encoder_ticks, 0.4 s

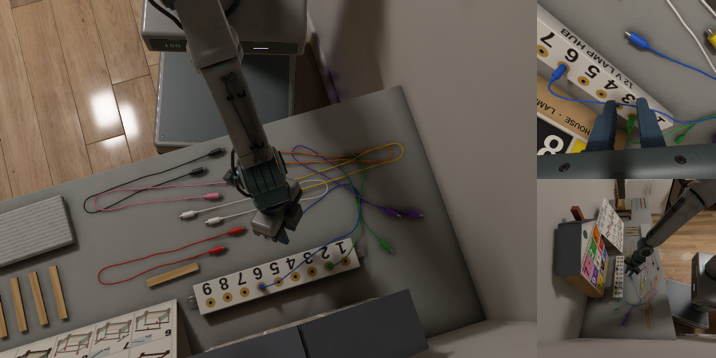R joints -7 31 13 113 -3 14 133, 575 190 105, 34 22 -92, -88 42 -23, 20. Torso joints 489. Camera 726 166 1309, -21 -1 -98, -3 100 -1
1968,2399,2201,3338,2012,2202,3566,20,489

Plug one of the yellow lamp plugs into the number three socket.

1700,2405,2068,3263,1773,2528,3620,20,488
